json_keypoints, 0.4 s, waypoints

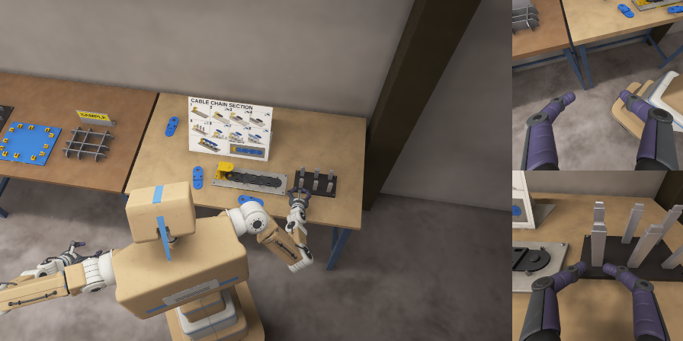R 275 -613 45, 76 -45 -47, -51 -86 0, 23, tips 0 -24 144, 0 15 143. L 279 362 190, 48 -50 -72, -72 -70 0, 68, tips 0 43 146, 0 -42 147. Base. Camera -540 -95 1895, 47 -17 -87, -36 -93 -1
{"right": {"points": [184.1, -558.7, 102.2, 285.8, -594.5, 45.3, 263.6, -631.5, 45.4], "thumb": [0.0, -24.4, 144.2], "index": [0.0, 15.4, 143.3]}, "left": {"points": [220.8, 421.5, 277.0, 246.9, 331.2, 190.3, 310.2, 393.0, 190.0], "thumb": [0.0, 42.6, 146.3], "index": [0.0, -42.5, 146.5]}, "base": [0.0, 0.0, 0.000]}

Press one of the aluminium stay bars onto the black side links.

{"right": {"points": [199.5, -566.9, 93.9, 301.0, -602.8, 36.7, 279.1, -639.3, 36.6], "thumb": [0.0, -20.5, 145.8], "index": [0.0, 16.6, 146.5]}, "left": {"points": [220.6, 421.8, 277.0, 246.5, 331.2, 190.3, 310.1, 393.3, 190.0], "thumb": [0.0, 43.2, 146.0], "index": [0.0, -42.8, 146.5]}, "base": [-0.1, 0.1, 0.001]}
